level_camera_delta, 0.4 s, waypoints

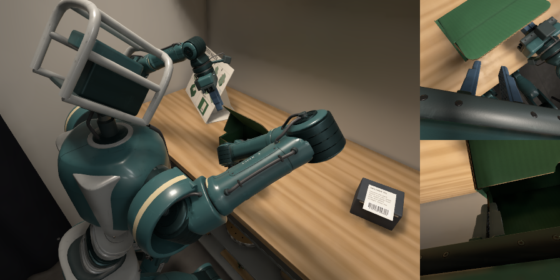R 176 568 676, 65 46 60, -68 1 73, 2. L 20 424 770, 38 91 -15, -9 -12 -99, 32. Base. Camera 687, -2 60 80, 100 3 0

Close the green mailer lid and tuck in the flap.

R500500500500500500498 L540488487519566486500 B500500500
